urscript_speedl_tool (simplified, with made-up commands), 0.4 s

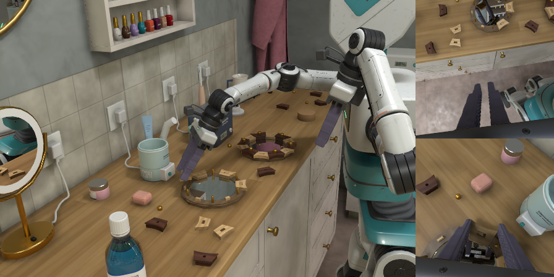R -111 642 1243, -51 85 -12, -23 0 97, 54. L 265 446 1006, -29 94 16, 48 0 88, 14. Base. Camera 715, -2 39 92, 100 5 0

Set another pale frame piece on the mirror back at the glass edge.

right: speedl(in_tool([-0.011, -0.005, 0.035, 0.02, 0.00, -0.01]), a=5)
right: rq_move(163)
left: speedl(in_tool([0.000, 0.000, 0.000, 0.00, 0.00, 0.00]), a=5)
left: rq_move(227)
set_base([0.000, 0.000, 0.000])
